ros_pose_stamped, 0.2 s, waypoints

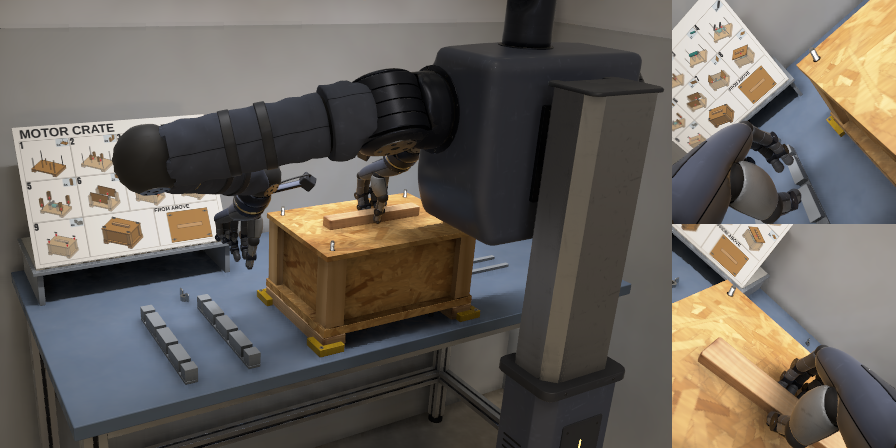R 437 4 215, 2 -3 -100, 100 8 2, 24, tips 16 27 124, 21 66 126, 5 65 125, -13 65 122, -27 61 109. L 441 282 161, 0 0 -100, -100 2 0, 27, tips 15 -26 125, 23 -68 125, 6 -68 126, -10 -40 66, -22 -39 60. Base. Camera -809 801 737, 81 -47 -35, -48 -87 4
right_pose: {position: {x: 0.4369, y: 0.0041, z: 0.2147}, orientation: {x: 0.679, y: 0.734, z: -0.003, w: 0.017}}
right_gripper: {position: 0.0237}
right_thumb: {thumb_x: 0.0159, thumb_y: 0.0267, thumb_z: 0.1242}
right_index: {index_x: 0.0207, index_y: 0.0656, index_z: 0.1256}
right_middle: {middle_x: 0.0045, middle_y: 0.0653, middle_z: 0.1251}
right_ring: {ring_x: -0.0128, ring_y: 0.0647, ring_z: 0.1215}
right_little: {little_x: -0.0274, little_y: 0.0608, little_z: 0.1091}
left_pose: {position: {x: 0.4405, y: 0.2820, z: 0.1613}, orientation: {x: 0.700, y: -0.714, z: -0.003, w: 0.000}}
left_gripper: {position: 0.0273}
left_thumb: {thumb_x: 0.0145, thumb_y: -0.0257, thumb_z: 0.1248}
left_index: {index_x: 0.0233, index_y: -0.0683, index_z: 0.1253}
left_middle: {middle_x: 0.0058, middle_y: -0.0676, middle_z: 0.1257}
left_ring: {ring_x: -0.0098, ring_y: -0.0402, ring_z: 0.0665}
left_little: {little_x: -0.0217, little_y: -0.0394, little_z: 0.0600}
base: {forward: 0.0000, left: 0.0000, turn_left: 0.000}

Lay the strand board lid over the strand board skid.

right_pose: {position: {x: 0.4361, y: 0.0044, z: 0.2136}, orientation: {x: 0.680, y: 0.733, z: -0.006, w: 0.017}}
right_gripper: {position: 0.0096}
right_thumb: {thumb_x: 0.0149, thumb_y: 0.0517, thumb_z: 0.1152}
right_index: {index_x: 0.0207, index_y: 0.0506, index_z: 0.1206}
right_middle: {middle_x: 0.0045, middle_y: 0.0583, middle_z: 0.1221}
right_ring: {ring_x: -0.0127, ring_y: 0.0617, ring_z: 0.1205}
right_little: {little_x: -0.0274, little_y: 0.0603, little_z: 0.1090}
left_pose: {position: {x: 0.4472, y: 0.2889, z: 0.1651}, orientation: {x: 0.701, y: -0.714, z: -0.004, w: -0.001}}
left_gripper: {position: 0.0274}
left_thumb: {thumb_x: 0.0144, thumb_y: -0.0258, thumb_z: 0.1248}
left_ring: {ring_x: -0.0099, ring_y: -0.0400, ring_z: 0.0662}
left_little: {little_x: -0.0215, little_y: -0.0394, little_z: 0.0601}
base: {forward: -0.0008, left: 0.0000, turn_left: 0.001}
